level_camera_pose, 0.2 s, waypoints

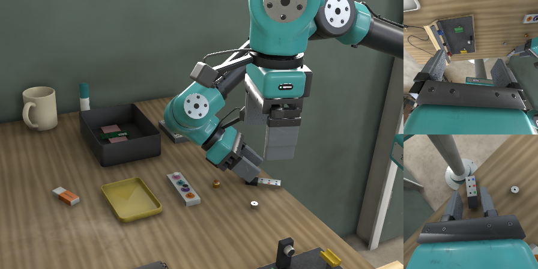R 129 543 916, 80 58 -17, -21 0 -98, 38. L 102 302 608, 0 100 0, -16 0 99, 94. Camera 1421, 2 45 89, 100 -3 0
R532636479580558483479500402038 L526576402500600500484500599094

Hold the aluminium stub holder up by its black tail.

R532639479
